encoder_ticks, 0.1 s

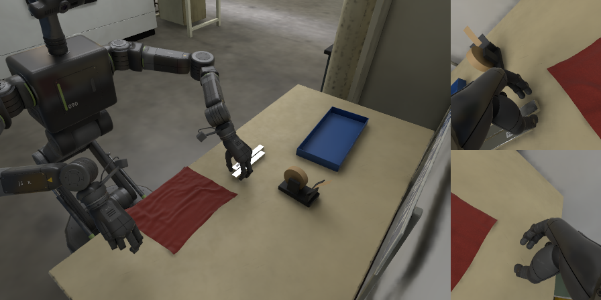R joints 89 46 -83 92 57 -67 51, 612 -227 883, 0 0 -100, 100 0 0, 36, tips 15 21 125, 24 72 125, 6 72 125, -10 40 66, -21 39 60. L joints 88 39 -91 81 57 -57 50, 646 209 826, -1 0 -100, -100 3 1, 38, tips 15 -20 124, 24 -73 126, 6 -74 126, -10 -40 66, -21 -39 59. Torso joints 224. Base. Camera 1103 -429 1592, -48 60 -64, 78 63 0
3061,2573,1101,3100,2695,1286,2633,36,15,21,125,24,72,125,6,72,125,-10,40,66,-21,39,60,3051,2493,1013,2967,2701,1404,2617,38,15,-20,124,24,-73,126,6,-74,126,-10,-40,66,-21,-39,59,224,0,0,2048

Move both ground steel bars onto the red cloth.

3061,2573,1102,3101,2695,1286,2634,36,15,21,125,24,72,125,6,73,125,-10,40,66,-21,39,59,3052,2500,993,2963,2704,1426,2619,38,15,-20,125,24,-73,126,6,-73,125,-10,-40,66,-21,-39,59,224,0,0,2048
